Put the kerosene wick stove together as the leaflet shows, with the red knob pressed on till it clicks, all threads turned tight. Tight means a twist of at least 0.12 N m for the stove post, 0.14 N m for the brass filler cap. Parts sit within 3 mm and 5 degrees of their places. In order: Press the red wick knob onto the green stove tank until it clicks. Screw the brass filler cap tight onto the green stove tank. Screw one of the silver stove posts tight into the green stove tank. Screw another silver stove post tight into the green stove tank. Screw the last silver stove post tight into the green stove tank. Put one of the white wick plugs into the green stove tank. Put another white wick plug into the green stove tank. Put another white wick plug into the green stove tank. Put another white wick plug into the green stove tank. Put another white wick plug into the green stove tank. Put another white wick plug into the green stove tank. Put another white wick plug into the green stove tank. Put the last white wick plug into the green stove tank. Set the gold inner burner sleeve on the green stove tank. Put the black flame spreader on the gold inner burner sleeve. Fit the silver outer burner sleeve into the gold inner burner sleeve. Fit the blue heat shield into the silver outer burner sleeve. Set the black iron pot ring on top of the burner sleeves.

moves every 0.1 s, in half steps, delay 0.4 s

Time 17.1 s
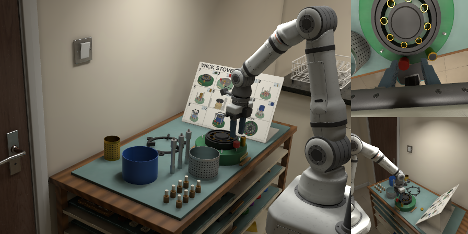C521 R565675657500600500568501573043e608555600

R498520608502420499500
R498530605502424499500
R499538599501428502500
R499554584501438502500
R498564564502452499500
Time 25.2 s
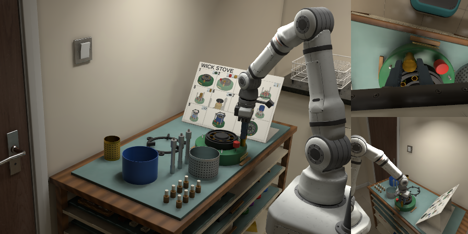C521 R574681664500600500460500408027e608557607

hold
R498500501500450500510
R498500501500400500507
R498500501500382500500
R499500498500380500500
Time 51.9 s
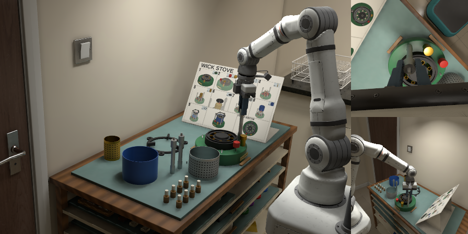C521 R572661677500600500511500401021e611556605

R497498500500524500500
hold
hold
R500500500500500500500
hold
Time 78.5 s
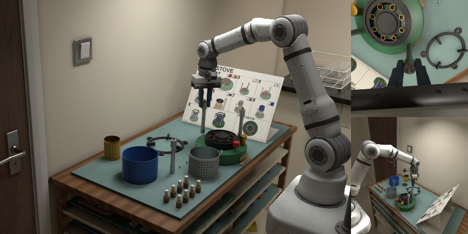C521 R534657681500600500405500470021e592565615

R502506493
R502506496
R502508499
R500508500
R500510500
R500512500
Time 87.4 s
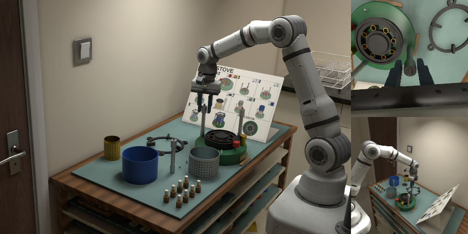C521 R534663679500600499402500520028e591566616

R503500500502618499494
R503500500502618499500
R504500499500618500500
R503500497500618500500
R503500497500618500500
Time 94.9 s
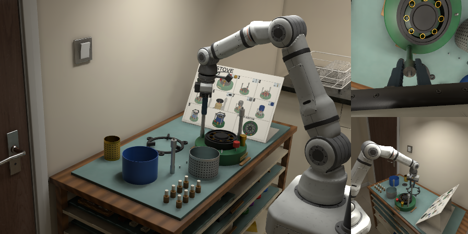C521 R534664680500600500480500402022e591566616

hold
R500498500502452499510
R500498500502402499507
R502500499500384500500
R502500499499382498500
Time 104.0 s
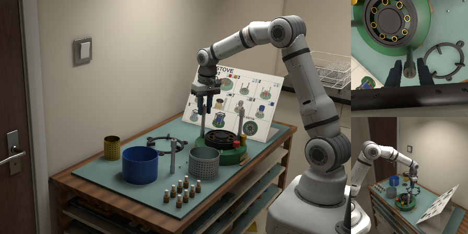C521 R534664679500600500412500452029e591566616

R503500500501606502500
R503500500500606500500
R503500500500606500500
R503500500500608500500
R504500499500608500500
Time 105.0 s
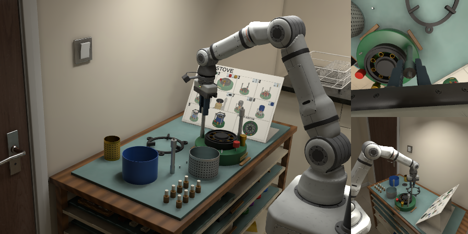C521 R533665679500600500467500594021e590566616

R505500496500606500500
R505500496500606500500
R505500496500606500500
R503500495502606499500
R503500495502606499500
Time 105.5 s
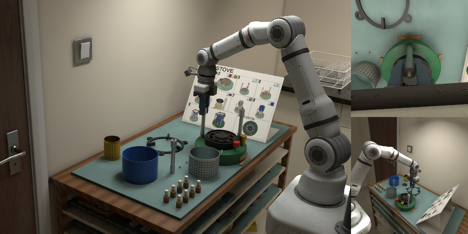C521 R533665680500600499561500579021e590566616

R503500495500606500500
R502500496500606500500
R502500496500606500500
R502500496500606500500
R502500496500606500500
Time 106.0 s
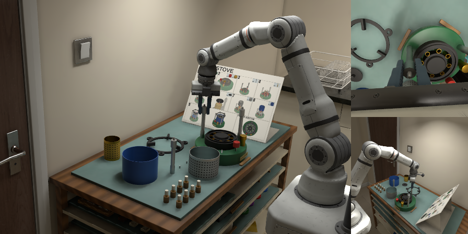C521 R534665680500600500598500481021e591566616

R500500497500606500500
R500500497500608500500
R500500497500608500500
R500500500500472500500
hold
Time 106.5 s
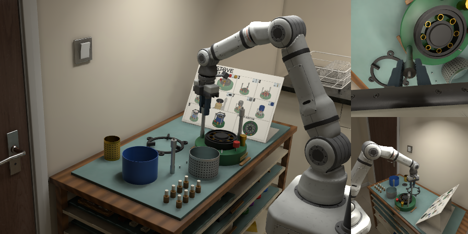C521 R534665680500600500546500411021e591566616

hold
hold
hold
R500500500500526500500
R500500500500548500500
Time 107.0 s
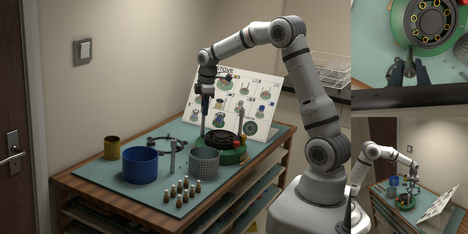C521 R534665680500600500517500401021e591566616

R500500500500536500500
R500500500500514500500
hold
hold
R500500500500502500510
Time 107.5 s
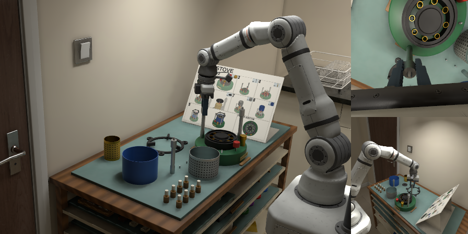C521 R534665680500600500502500400021e591566616

R500500500500502500509
R500500500500500500500
hold
hold
hold
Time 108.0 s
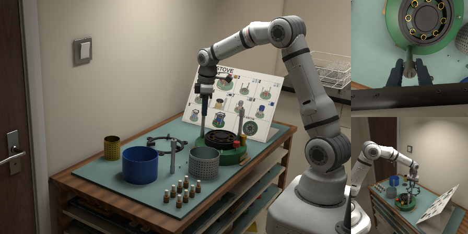C521 R534665680500600500496500400029e591566616

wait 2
R502480499
R500460497500496500506
R495442488500478500500
R485436476500456500500
R475450453500432500500
R465474435500414500500
R461492431500406500500
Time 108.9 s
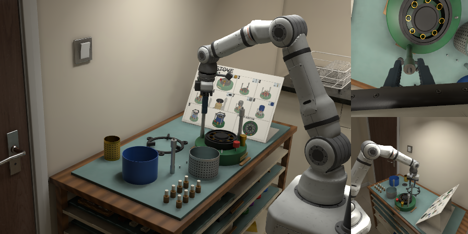C521 R534661679500600500497500400030e592565615

R463504432500402500500
R465510435500400500500
R468512439500402500500
R467514441499402498500
R469516443499402498500
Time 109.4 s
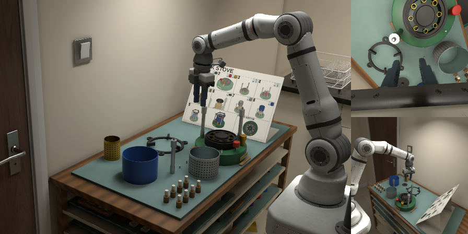C521 R527650666500600500559500420036e593561606

R467518441500402500500
R468518439500402500500
R466520437500400500500
R464524437500402500500
R463526432499408498500
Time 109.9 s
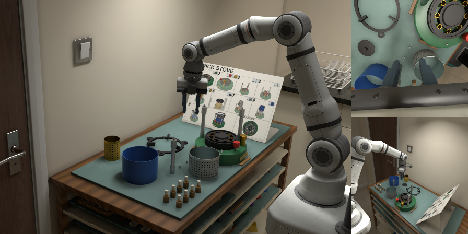C521 R518654649500600500600500500036e590561600

R463528432499418498500
R472526448498440501500
R485522469498466501500
R493512488500486500500
hold
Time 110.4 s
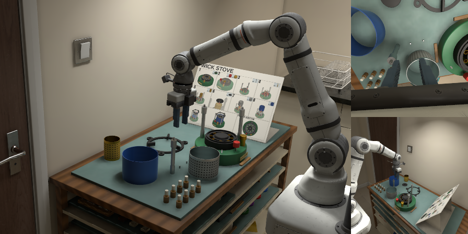C521 R508660631500600501560499580036e585561595

hold
hold
hold
hold
R502510499
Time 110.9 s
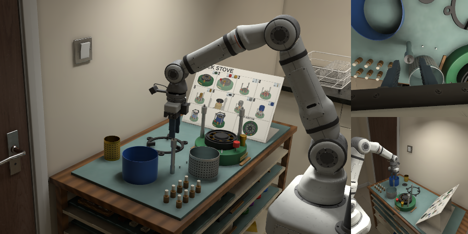C521 R504665623500600500533499594036e581563593

R500522497500498500500
R499534498
R500540500
R500534500
R500522500500500500476
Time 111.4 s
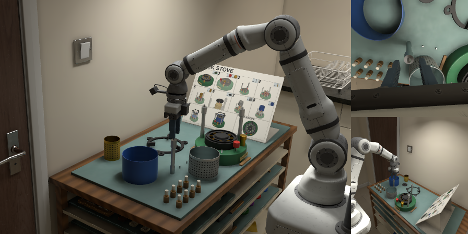C521 R504666623500600500533500594036e581563593

R500510500498502501500
hold
R500500500500502500500
hold
hold
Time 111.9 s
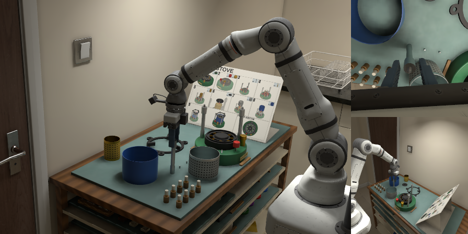C521 R504674623500600500533500595036e578565595

hold
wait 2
R502480499500498500500
R503458500500490500500
R507430502501466502500
R512410505500440500500
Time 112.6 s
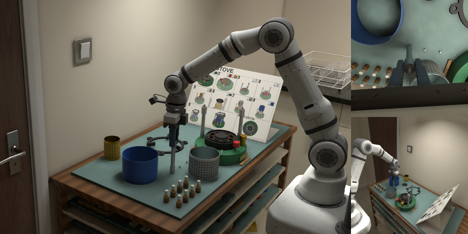C521 R504674623500600500534500594021e577565595

R527406511500424500500
R538416518500414500500
R554436525500408500500
R563456529502408499500
R569476531502408499500
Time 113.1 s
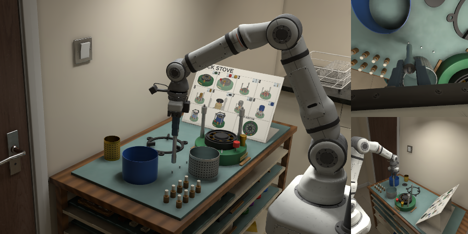C521 R505661624500600500509500600021e584561593

R574490533500408497500
R573502536500406497500
R573510536500406500500
R579518536500408500500
R582524536502410499500
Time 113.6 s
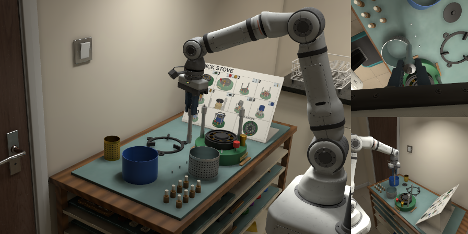C521 R520645631499600500431499573021e599555590

R575534534502420499500
R564542530502434499500
R541540518500456500500
R516530507500474500500
R504514502
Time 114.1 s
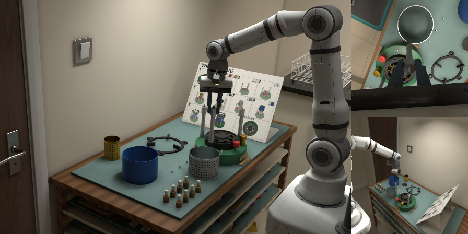C521 R541649641500600500400500495021e610553589

hold
hold
R500500500
hold
R502502499
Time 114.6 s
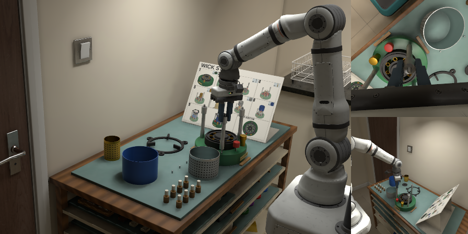C521 R550658646500600500409500459021e611553590

R504504499
R503506500
R502508499
R500510500
R500510500
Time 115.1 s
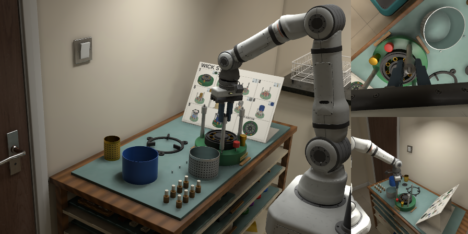C521 R551658646500600500409500459021e611553590

R500510500
R500508500
R500498500
hold
hold
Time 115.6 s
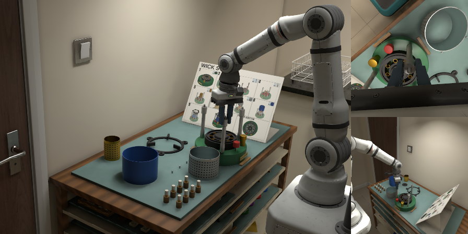C521 R551661646500600500409500459021e610553591

hold
hold
hold
R500500500500548500504
R500500500500596500500
R500500500500612500500
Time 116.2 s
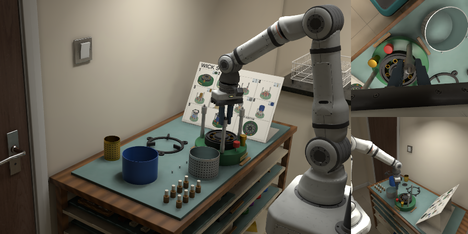C521 R551661645500600500409500459021e610553591

R500500500500614500500
R500500500500616500500
R500500500500616500500
R500500500501616502500
R500500500501614502500
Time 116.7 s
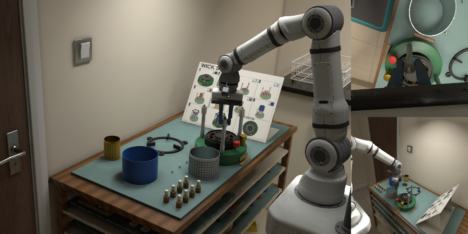C521 R551661645500600500406500535021e610553591

R500500500501614502500
R500500500501616502500
R500500500501616502500
R500500500501616502500
R500500500501616502500
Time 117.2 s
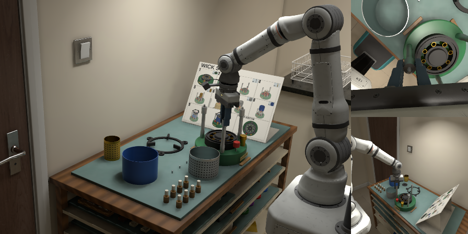C521 R551661645500600500477500597021e610553591

R500500500501614502500
R500500500501614502500
R500500500501616502500
R500500500501616502500
R500500500501616502500
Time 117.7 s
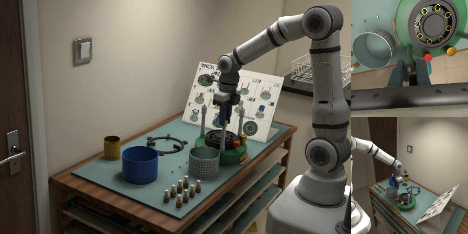C521 R551661645500600500576500565021e610553591

R500500500501616502500
R500500500501614502500
R500500500501614502500
R500500500501616502500
R500500500501616502500
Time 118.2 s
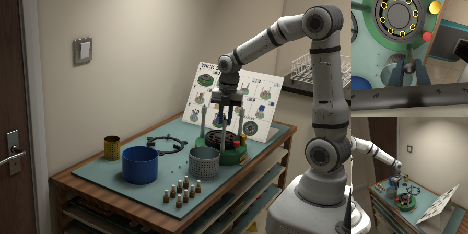C521 R551661646500600500593500463021e610553591

R500500500501616502500
R500500500501614502500
R500500500501606502500
R500500500500568500500
hold
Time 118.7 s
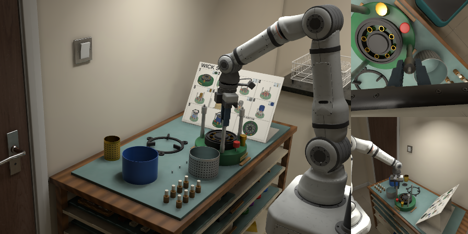C521 R551661645500600500499500400021e610553591

hold
hold
R500500500500452500510
R500500500500402500507
R500500500500384500500
